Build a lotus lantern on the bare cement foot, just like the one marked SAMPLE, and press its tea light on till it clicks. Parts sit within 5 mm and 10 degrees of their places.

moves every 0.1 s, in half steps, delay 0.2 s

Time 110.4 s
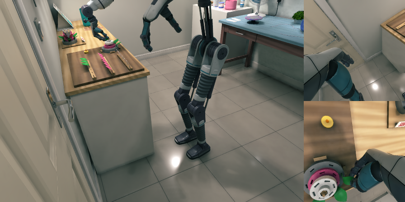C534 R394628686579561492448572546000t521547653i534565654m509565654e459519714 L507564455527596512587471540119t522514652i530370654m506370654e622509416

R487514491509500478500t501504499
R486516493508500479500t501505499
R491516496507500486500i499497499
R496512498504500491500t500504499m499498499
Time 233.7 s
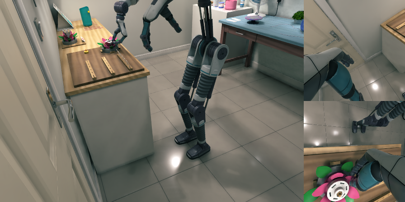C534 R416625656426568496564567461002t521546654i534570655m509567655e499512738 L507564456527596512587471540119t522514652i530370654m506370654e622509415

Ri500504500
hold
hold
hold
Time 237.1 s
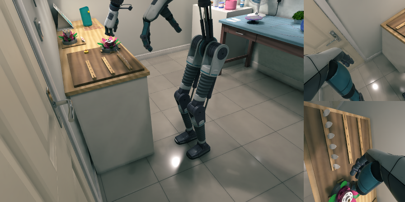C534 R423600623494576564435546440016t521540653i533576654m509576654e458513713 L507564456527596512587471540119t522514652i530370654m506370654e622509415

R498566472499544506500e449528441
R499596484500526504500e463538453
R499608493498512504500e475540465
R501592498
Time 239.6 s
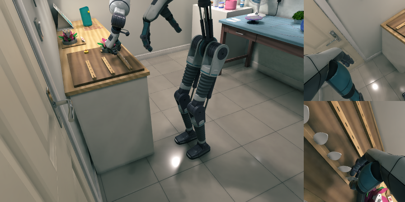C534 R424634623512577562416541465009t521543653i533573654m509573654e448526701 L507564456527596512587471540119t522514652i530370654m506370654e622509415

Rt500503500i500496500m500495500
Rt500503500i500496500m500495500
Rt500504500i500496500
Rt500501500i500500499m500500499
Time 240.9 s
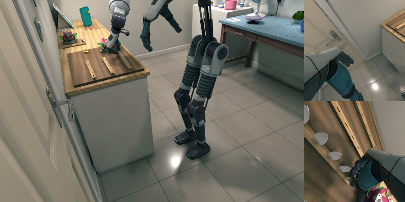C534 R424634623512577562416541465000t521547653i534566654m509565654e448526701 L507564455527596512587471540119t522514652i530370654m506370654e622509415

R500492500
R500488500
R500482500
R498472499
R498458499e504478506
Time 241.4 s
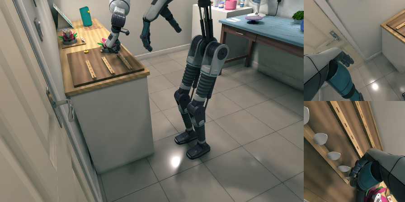C534 R424632623512578562416541465000t521548653i533566654m509565654e448525702 L507564456527596512587471540119t522514652i530370654m506370654e622509415

R500442500
R500430500
R502438501
R500452500
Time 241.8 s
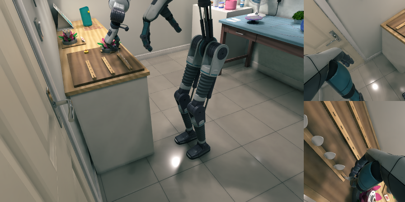C534 R424622623511578562416540465000t521548653i533566654m509565654e450520704 L506564455527596512587471540119t522514652i530370654m506370654e622509416

R500474500
hold
hold
hold
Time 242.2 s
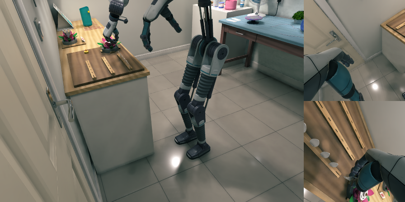C534 R424614623511578562416541465000t521548653i533566654m509565654e451518706 L507564456527596512587471540119t522514652i530370654m506370654e622509416

R499482502501504498500
R499462506500508500500
R493446514497522501500
R489442526498536499500e514476518
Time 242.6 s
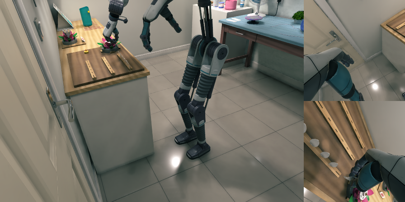C534 R424611623513577562415541466000t521548653i533566654m509565654e452517707 L506564455527596512587471540119t522514652i530370654m506370654e622509416

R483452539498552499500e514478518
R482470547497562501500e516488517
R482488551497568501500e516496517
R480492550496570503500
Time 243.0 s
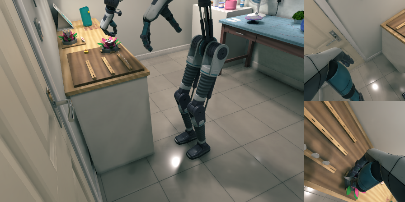C534 R422601629529579554409540491000t521548653i533566654m509565654e456514711 L507564455527596512587471540119t522514652i530370654m506370654e622509416

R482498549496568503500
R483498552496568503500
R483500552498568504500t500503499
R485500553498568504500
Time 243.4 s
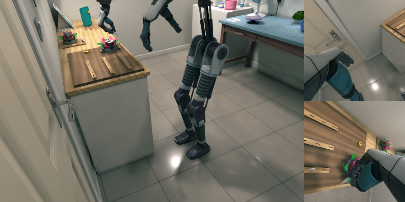C534 R419600638550581531415539534000t522550652i533565654m509564654e460514715 L506564456527596512587471540119t522514652i530370654m506370654e622509416

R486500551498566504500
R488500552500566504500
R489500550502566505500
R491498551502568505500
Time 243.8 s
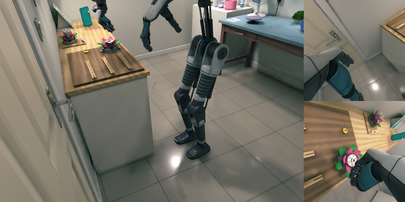C534 R417600648556583503440538570000t522550652i533565654m509564654e466514720 L507564455527596512587471540119t522514652i530370654m506370654e622509416

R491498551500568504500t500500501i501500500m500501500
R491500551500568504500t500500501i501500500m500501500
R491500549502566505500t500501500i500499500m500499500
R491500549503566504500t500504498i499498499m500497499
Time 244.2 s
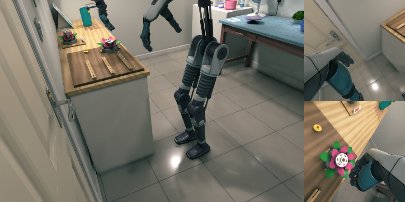C534 R414600657548585477480537591000t521550653i534565654m509565654e473513725 L507564455527596512587471540119t522514652i530370654m506370654e622509416

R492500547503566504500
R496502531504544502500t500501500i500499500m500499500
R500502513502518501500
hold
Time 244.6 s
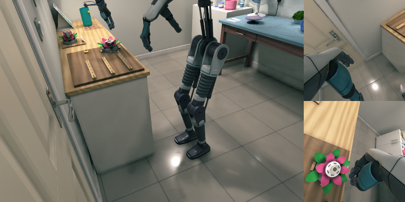C534 R412600667530586459523535591000t521551652i533565654m509564654e479512729 L507564456527596512587471540119t522514652i530370654m506370654e622509415

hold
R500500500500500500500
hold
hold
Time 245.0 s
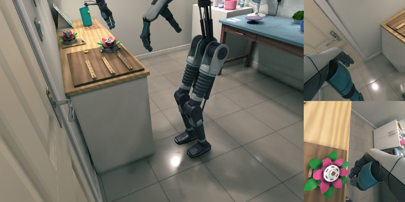C534 R412600667528587459526535590000t521550653i534565654m509564654e479512729 L507564455527596512587471540119t522514652i530370654m506370654e622509415

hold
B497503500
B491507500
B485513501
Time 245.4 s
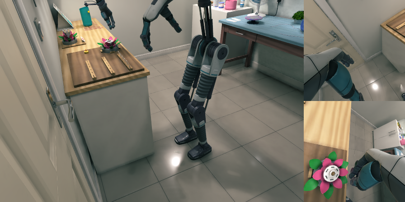C534 R412600667528587459526535590000t521550653i534565654m509564654e479512729 L507564456527596512587471540119t522514652i530370654m506370654e622509415

B479518501
B474523501
B469527500
B465530501
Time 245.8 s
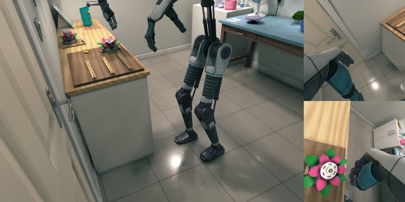C534 R420600665528587459526535590000t521550653i534565654m509564654e489512726 L515564453527596512587470540119t522514652i530370654m506370654e632509412

B462533501
B459536501
B457538501
B455538502
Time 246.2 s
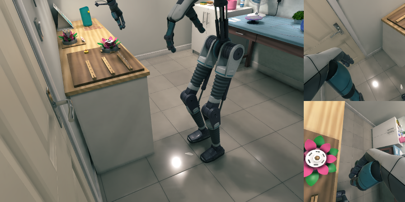C534 R439600659528587459525535590000t521550653i534565654m509564654e509512720 L534564447527596512587470540119t522514652i530370654m506370654e653509407

B455538502
B456538501
B457538501
B459536501
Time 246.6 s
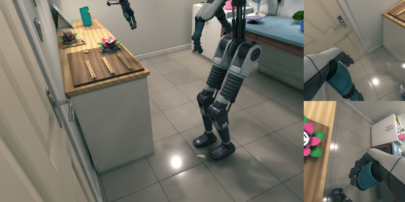C534 R462600651528587459525535590000t521550653i534565654m509564654e531512712 L559564440527596512587471540119t522514652i530370654m506370654e677509400

B462533501
B466529501
B470526501
B475522501
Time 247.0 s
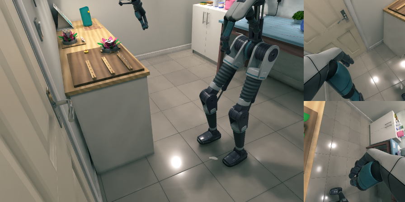C534 R484600644528587459525535591000t521550653i534565654m509564654e552512706 L581564433526596513587471541119t522514652i530370654m506370654e698509394

B480517500
B486512500
B492507500
hold
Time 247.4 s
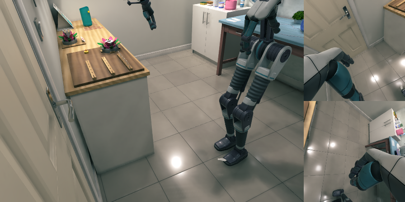C534 R496600641528587459525535591000t521550653i534565654m509564654e563512703 L594564430526596513587471541119t522514652i530370654m506370654e709509391

hold
hold
hold
hold
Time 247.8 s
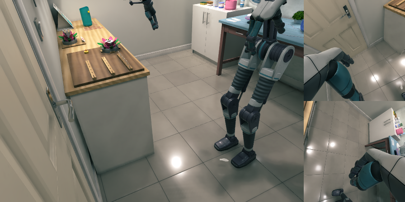C534 R497600640528587459525535591000t521550653i534565654m509564654e563512703 L594564430527596513586471541119t522514652i530370654m506370654e710509391

hold
hold
hold
hold
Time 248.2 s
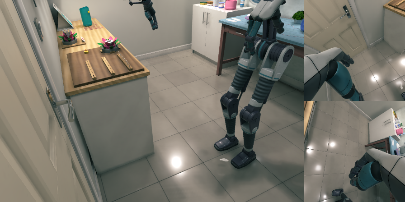C534 R497600640528587459525535591000t521550653i534565654m509564654e563512703 L595564429526596513586471541119t522514652i530370654m506370654e710509391

hold
hold
hold
hold
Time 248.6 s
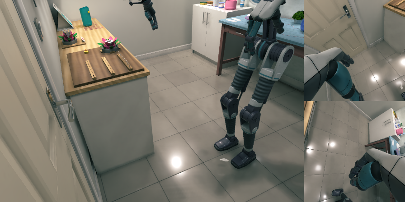C534 R497600640528587459525535591000t521550653i534565654m509564654e563512703 L594564430527596512586471541119t522514652i530370654m506370654e710509391

hold
hold
hold
Rt500498500i500504501m500497498
Rt500483503i500520504m498490487
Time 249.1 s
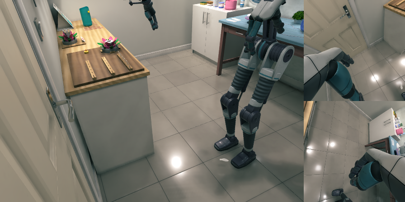C534 R497600640528587459525535591000t521550653i534565654m509564654e563512703 L595564430527596512586471541119t522514652i530370654m506370654e710509391

Rt499465504i496544504m498484467
Rt500455502i490551500m500491450
Rt501457498i491538496m501500459
Rt501469495i493523494
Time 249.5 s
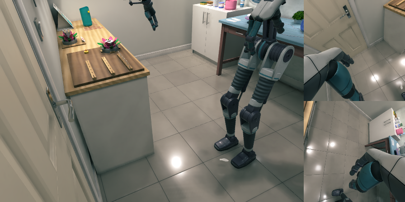C534 R497600640528587459525535591028t521526657i532598659m507549628e563512703 L595564430527596512586471541119t522514652i530370654m506370654e710509391

Rt500482496i496511497
Rm500502496
Rm500502496
hold
